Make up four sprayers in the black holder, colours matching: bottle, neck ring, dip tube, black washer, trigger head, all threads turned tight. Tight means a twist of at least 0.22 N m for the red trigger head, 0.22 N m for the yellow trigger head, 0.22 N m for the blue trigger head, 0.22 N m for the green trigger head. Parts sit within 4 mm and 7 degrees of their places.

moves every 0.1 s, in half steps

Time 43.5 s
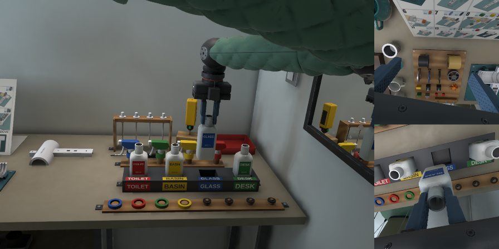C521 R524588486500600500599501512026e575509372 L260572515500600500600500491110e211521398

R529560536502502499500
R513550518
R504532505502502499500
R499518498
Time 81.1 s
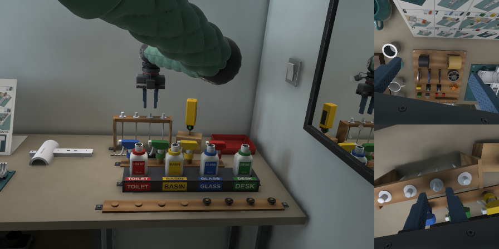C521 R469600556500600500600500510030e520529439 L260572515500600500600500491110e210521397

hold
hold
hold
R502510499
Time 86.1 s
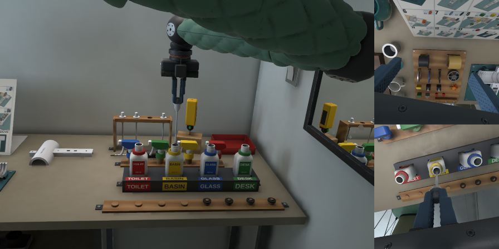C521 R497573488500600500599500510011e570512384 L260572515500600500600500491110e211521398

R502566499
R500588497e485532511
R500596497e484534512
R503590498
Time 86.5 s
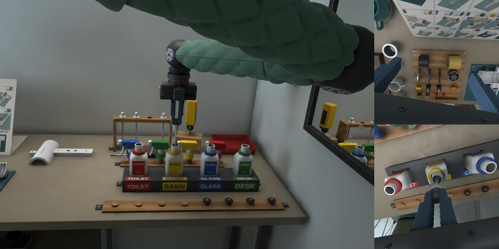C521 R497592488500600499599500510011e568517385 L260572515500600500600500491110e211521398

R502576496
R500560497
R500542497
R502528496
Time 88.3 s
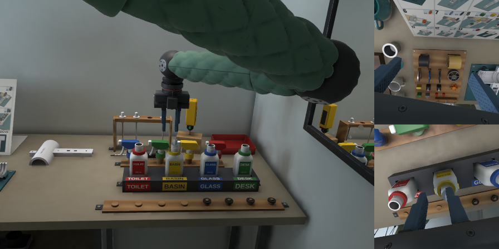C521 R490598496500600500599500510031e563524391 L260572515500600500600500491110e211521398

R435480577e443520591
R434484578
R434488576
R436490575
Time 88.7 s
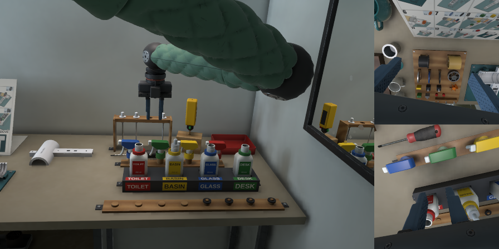C521 R477595512500600499600500510031e551528409 L260573515500600500600500491110e211521398

R436492575
R436494575
R434494576
R435496577e413504581
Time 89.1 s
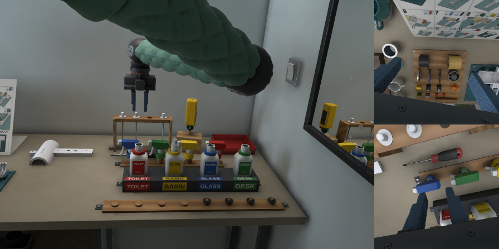C521 R462594529500600499599500510031e535531425 L260572515500600500600500491110e210521397

R435500577e409500579
R435500577
R439506572
R447510563
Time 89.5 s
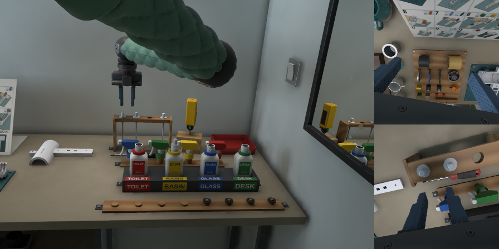C521 R446596548500600499599500510031e517531439 L260572515500600500600500491110e210521397

R462512543
R481512521
R495510506
R502510499
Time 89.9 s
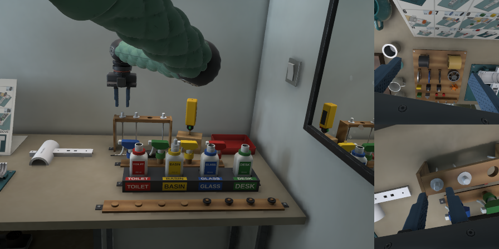C521 R442599553500600499599500510031e509532444 L260572515500600500600500491110e210521397

R503506498
hold
R502500499
hold
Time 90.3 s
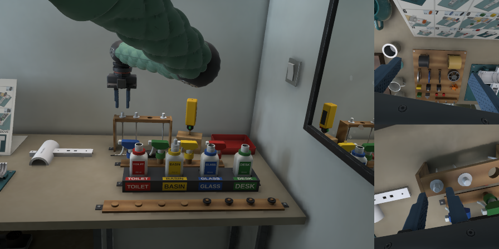C521 R442600553500600500599500510031e508532444 L260572515500600500600500491110e210521397

R500498497
hold
hold
hold
R503496498
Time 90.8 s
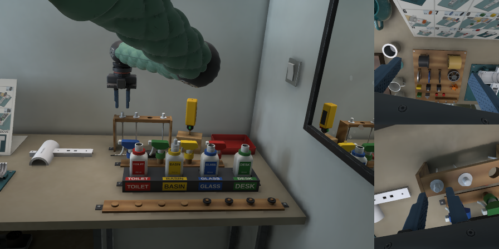C521 R442600553500600500599500510031e508533444 L260572515500600500600500491110e210521397

R505496496
hold
hold
hold
R500510497
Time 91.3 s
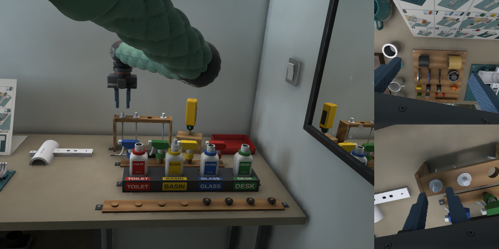C521 R442600553500600500599500510031e509533444 L260572515500600500600500491110e210521397

R502524499
R502532499
R502534496
R502524496
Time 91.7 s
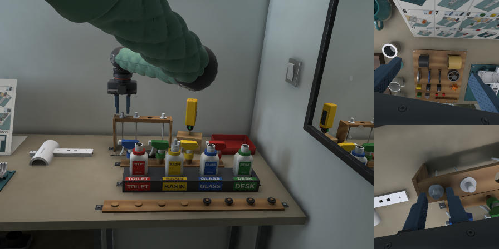C521 R442607553500600500599500510031e507535444 L260572515500600500600500491110e210521397

R502510499
R500500497501500502500
R502498496e484496512
hold
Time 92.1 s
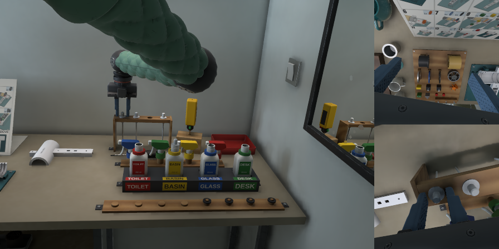C521 R442609553500600500599500510031e507536443 L260572515500600500600500491110e210521397

R502496499500500500470
hold
hold
hold
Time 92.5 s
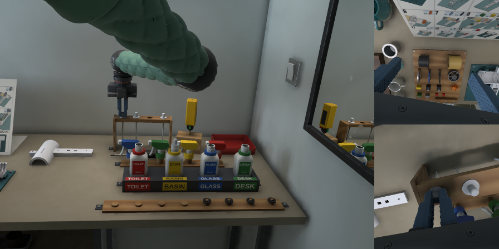C521 R442609553500600500599500510011e507535444 L260572515500600500600500491110e210521397

R502494496
R502480496
R503460498
R502430499
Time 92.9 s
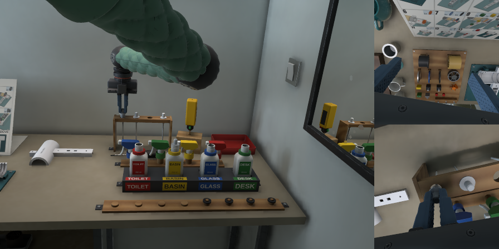C521 R442603553500600500599500510011e508534444 L260572515500600500600500491110e210521397

R500406497
R502392496
R503392498e498456521
R502398499e497454522
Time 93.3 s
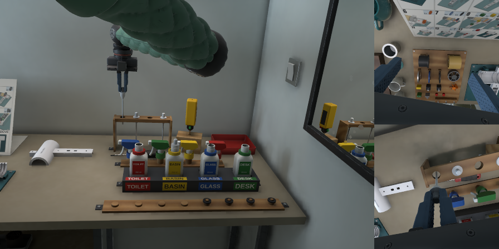C521 R442580553500600500599500510011e512526445 L260572515500600500600500491110e210521397

R502416493
R510436473
R521454447
R531470420
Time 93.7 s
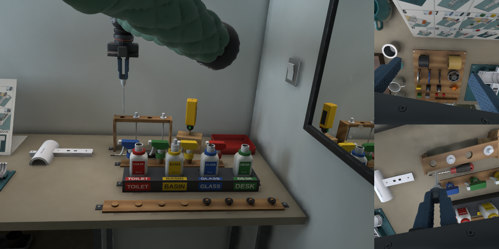C521 R444569548500600500599500510011e519521443 L260573515500600500600500491110e210521397

R538476403
R540482396e564502448
R539486394
R538492396
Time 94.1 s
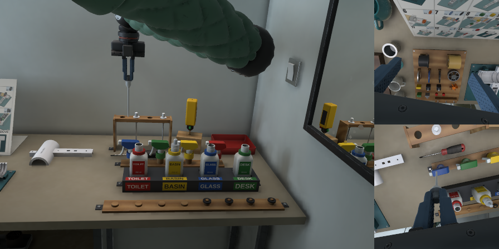C521 R453565523500600501599500510011e536521430 L260572515500600500600500491110e210521397

R538494396
R540496396
R540498396
R541504393e555490433
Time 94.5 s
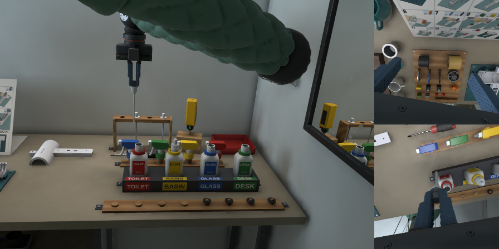C521 R461564504500600500599500510011e550521414 L260572515500600500600500491110e210521397

R539508397e550490433
R531514418
R522520442
R512520469
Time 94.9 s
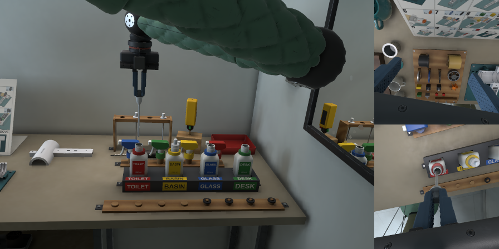C521 R467567486500600500599500510011e560519400 L260572515500600500600500491110e210521398

R506516488
R502510496
R502506499
hold
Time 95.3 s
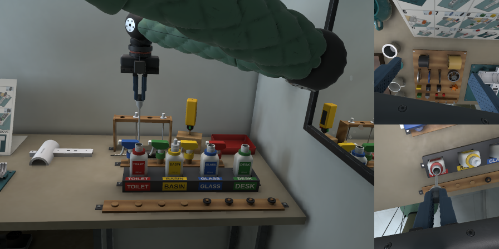C521 R468570485500600500599500510011e561520399 L260572515500600500600500491110e211521398

hold
hold
hold
hold
hold
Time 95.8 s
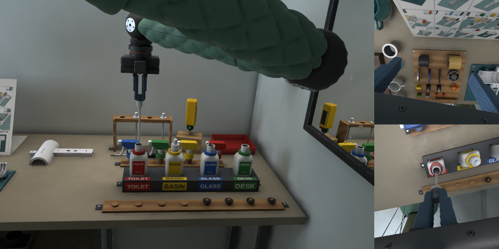C521 R468570485500600500599500510011e561520399 L260572515500600500600500491110e210521398

hold
R500498497
R500498497
hold
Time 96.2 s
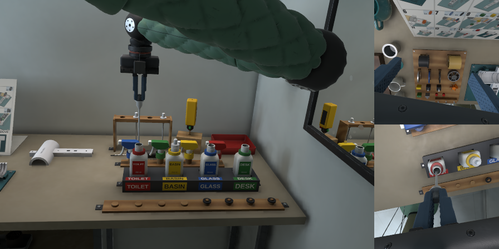C521 R467570485500600500599500510011e561520399 L260572515500600500600500491110e210521398

hold
R502516499
R502540499
R503566498
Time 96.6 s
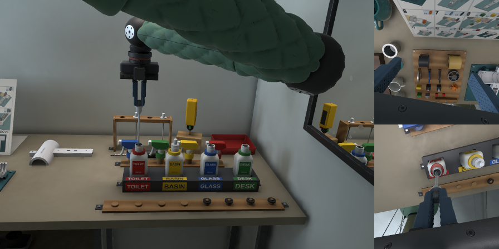C521 R467577485500600500599500510011e560522399 L260572515500600500600500491110e210521398

R503584498
R502596496
R502594496e482534503
R500576497
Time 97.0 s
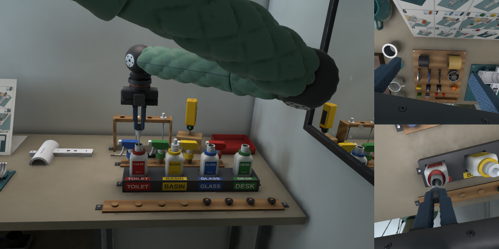C521 R468597485500600500599500510011e558529397 L260572515500600500600500491110e210521398

R500560497
R500542497
R503530498
R503518498
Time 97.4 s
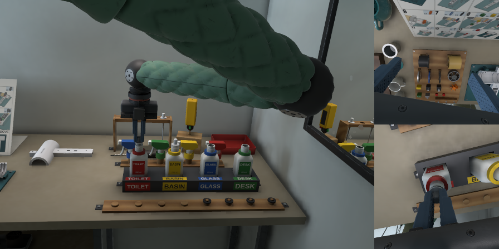C521 R467606485500600500599500510011e556533396 L260572515500600500600500491110e210521398

R503510498500500500516
hold
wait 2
R500498497
hold
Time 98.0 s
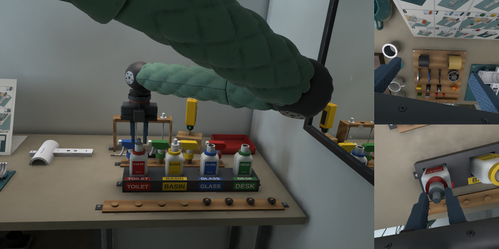C521 R468607485500600500599500510027e556534396 L260572515500600500600500491110e210521398

hold
hold
R502480499
R501464502
R499458518
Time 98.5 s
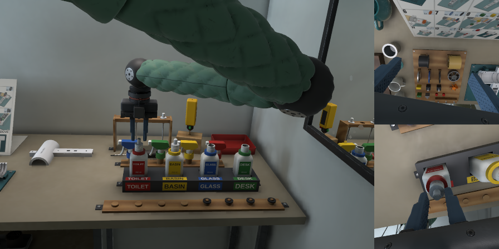C521 R468604486500600500599500510027e556532396 L260572515500600500600500491110e210521398

R494460542500500500504
R489468573
R485474598e448502578
R483482609e440500584
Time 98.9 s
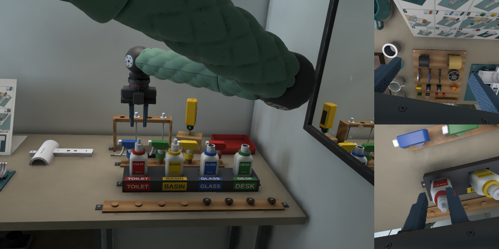C521 R465597501500600499599500510031e550532407 L260572515500600500600500491110e211521398

R485486608
R484488603
R484490606503500500500
R484494606
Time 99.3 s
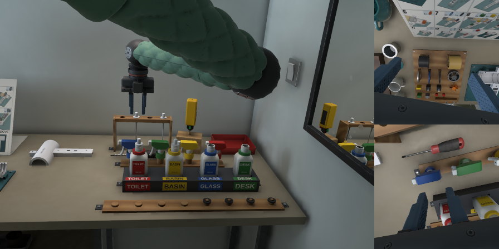C521 R461595525500600499599500510031e536532423 L260572515500600500600500491110e210521397

R485498605e416494582
R484504606e410492581
R486508599e407494576
R489514573e420498556
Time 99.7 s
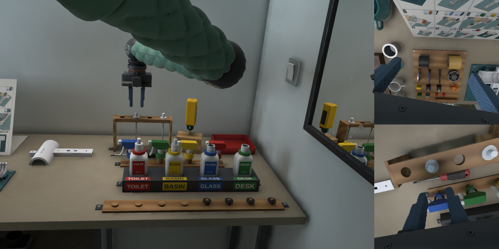C521 R457596548500600499599501510031e520530438 L260572515500600500600500491110e210521397

R496516542
R502514516
R504510502
R503506498
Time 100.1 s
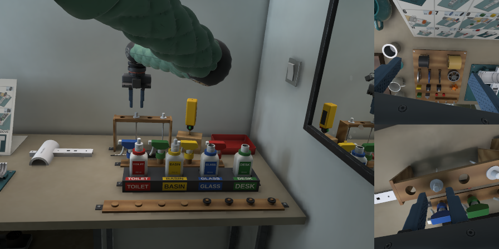C521 R456600554500600500600500510031e515531441 L260572515500600500600500491110e210520397

R500504497
hold
hold
hold
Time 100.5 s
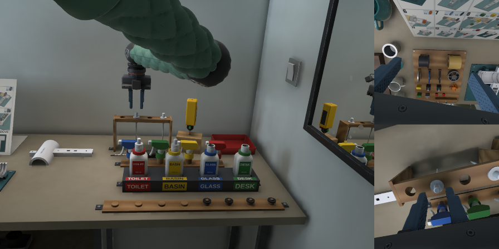C521 R456600555500600500599500510031e514531441 L260572515500600500600500491110e210521397

hold
hold
hold
R502496496
R504496495
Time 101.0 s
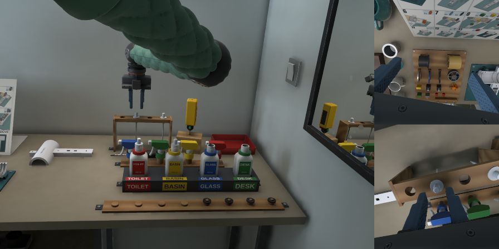C521 R456600554500600500599500510031e514531441 L260572515500600500600500491110e210521397

hold
hold
hold
R500508497
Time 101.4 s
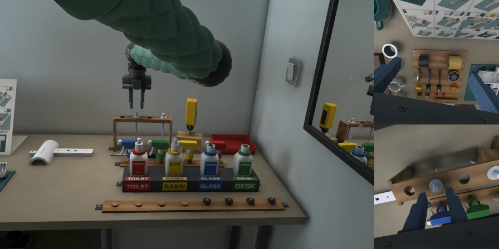C521 R456600554500600500599500510031e515531441 L260572515500600500600500491110e210521397

R500522497
R502532499
R502534499
R503524498
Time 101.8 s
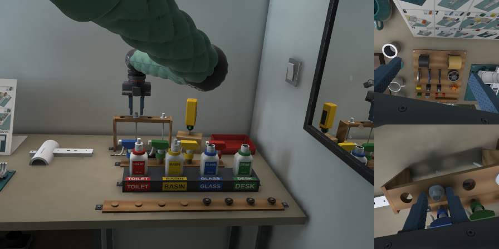C521 R456608554500600500599500510031e513534441 L260572515500600500600500491110e210521397

R503510498
R503500498
hold
R500498497500500500470
